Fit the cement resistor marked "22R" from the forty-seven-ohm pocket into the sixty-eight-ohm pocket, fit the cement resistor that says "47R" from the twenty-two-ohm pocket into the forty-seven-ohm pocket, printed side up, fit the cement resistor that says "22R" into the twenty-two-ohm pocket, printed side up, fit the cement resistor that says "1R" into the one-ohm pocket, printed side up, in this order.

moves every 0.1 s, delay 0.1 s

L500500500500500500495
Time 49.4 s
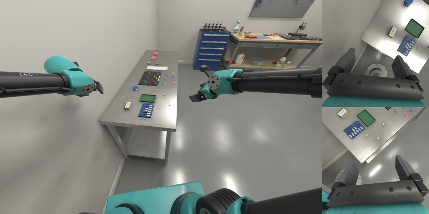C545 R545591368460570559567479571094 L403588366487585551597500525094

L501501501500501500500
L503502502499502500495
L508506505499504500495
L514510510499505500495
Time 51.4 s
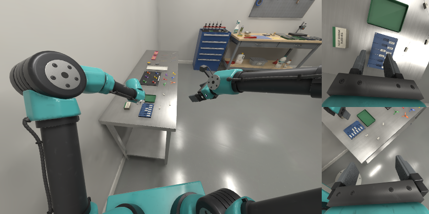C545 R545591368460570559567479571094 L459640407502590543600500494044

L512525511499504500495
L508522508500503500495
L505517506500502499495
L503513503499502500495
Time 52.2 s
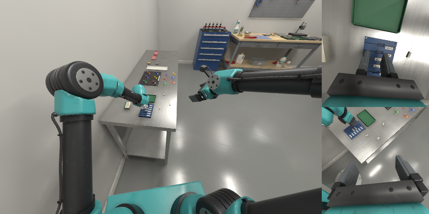C545 R545591368460570559567479571094 L463652411505591542599500488030

hold
L502503500
L504507500
L507512500
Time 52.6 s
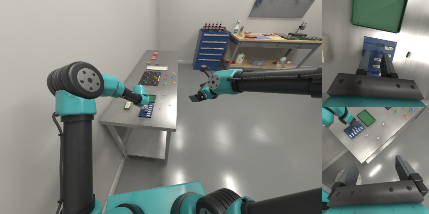C545 R545591368460570559567479571094 L464653411505591542599500488030

L508515500
L506514500
L503510500
L501506500
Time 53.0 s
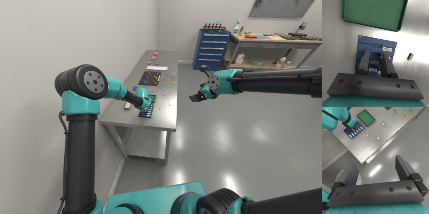C545 R545591368460570559567479571094 L466659411505591542599500488030

L500503500
hold
hold
L500501500500500500495
hold
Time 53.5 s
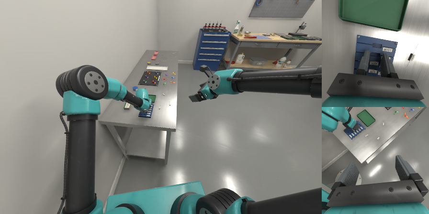C545 R545591368460570559567479571094 L466660411505591542599500488028

hold
L500501500500500500495
hold
L500501500500500500495
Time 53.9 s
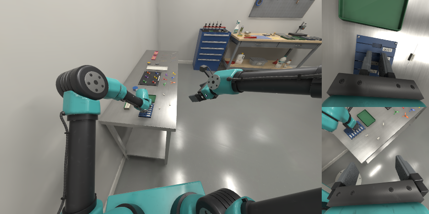C545 R545591368460570559567479571094 L467660411505591542599500488022

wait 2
L500500500
L500499500
L500497500
L500494500
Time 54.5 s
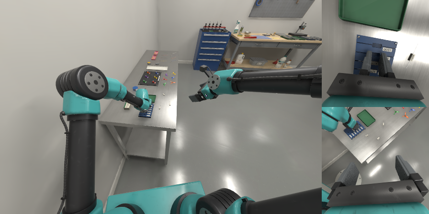C545 R545591368460570559567479571094 L467659411505591542599500488021

L500493502501500500500
L500494505504500501500
L501495509507500502500
L502497512508500502500
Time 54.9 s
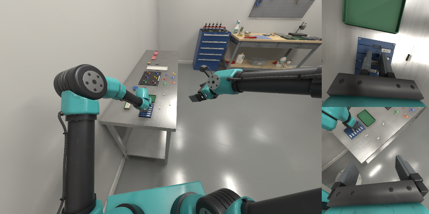C545 R545591368460570559567479571094 L467656413503588547599503488021

L502499511507500502500
L500500507506500501500
L500501503504500500500
hold
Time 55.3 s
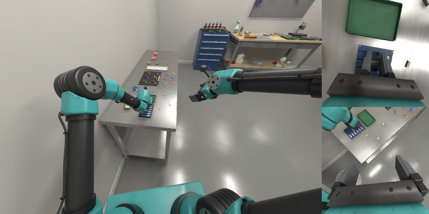C545 R545591368460570559567479571094 L467656417502584554599506489021

L500501500
hold
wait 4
L500502501
L500503501
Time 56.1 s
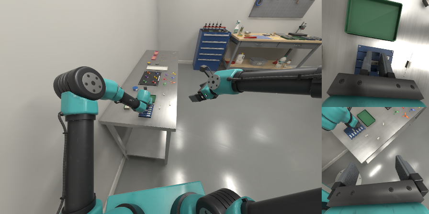C545 R545591368460570559567479571094 L467657417502584554599505488021

L500503500
L500502499
L501502499499500500500
L501502500497501500500
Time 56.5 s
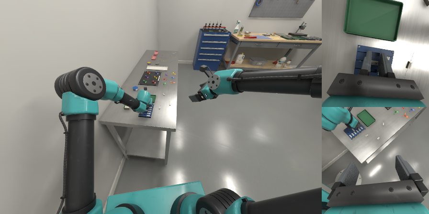C545 R545591368460570559567479571094 L467658417502584554599505488021

L500503501494500499500
L499504502492500498500
L499503501492500498500
L500502501493500499500
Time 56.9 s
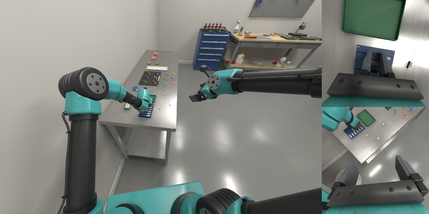C545 R545591368460570559567479571094 L467659417504589546599502487021

L500501501496500499500
hold
hold
hold
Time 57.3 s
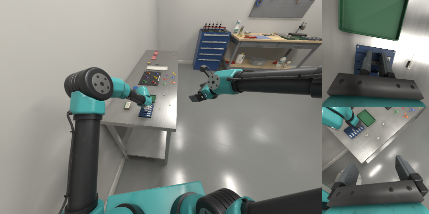C545 R545591368460570559567479571094 L467660417505591541599500487021

L500501500500500500510
L500501500500500500509
hold
hold
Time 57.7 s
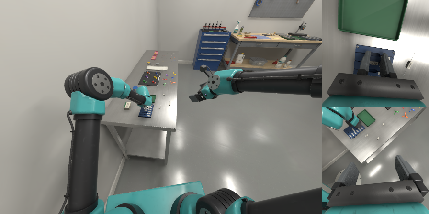C545 R545591368460570559567479571094 L467660417505591541599500488030

hold
hold
L499498498
L499496494
L498495485
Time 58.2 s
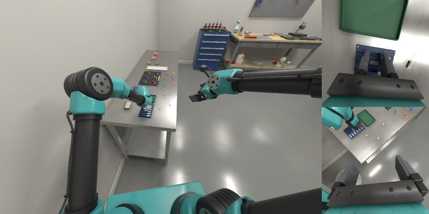C545 R545591368460570559567479571094 L467659416505591542599500488030

L497496480
L497499479
L498502481
L499503487
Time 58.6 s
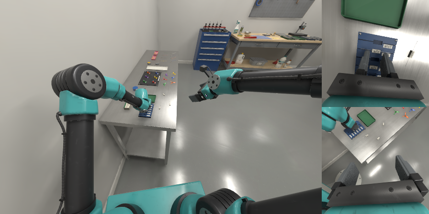C545 R545591368460570559567479571094 L466658407505591542599500488030

L499504493
L499503497
L499502499
L500501500
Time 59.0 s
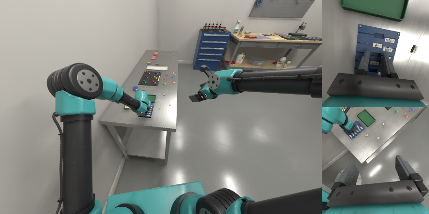C545 R545591368460570559567479571094 L466659406505591542599500487030

L500501500
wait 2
L500501500500500500495
hold
L500501500500500500495
hold
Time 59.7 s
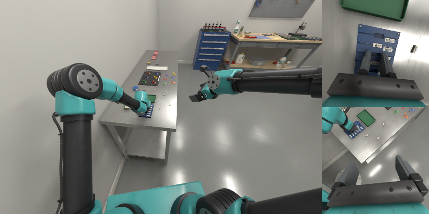C545 R545591368460570559567479571094 L466659406505591542599500488022

L500501500500500500495
hold
hold
L499501500500500501505
L499500500
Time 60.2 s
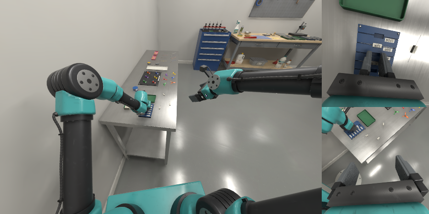C545 R545591368460570559567479571094 L466659406505591542599500488021

L500499500
L500496500
L500494500
L499493502501500500500
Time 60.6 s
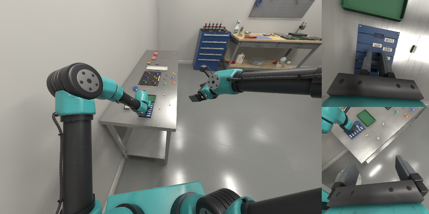C545 R545591368460570559567479571094 L466658405505591542599501488021

L500494505504500501500
L501496509507500502500
L502498512508500502500
L502499511507500501500
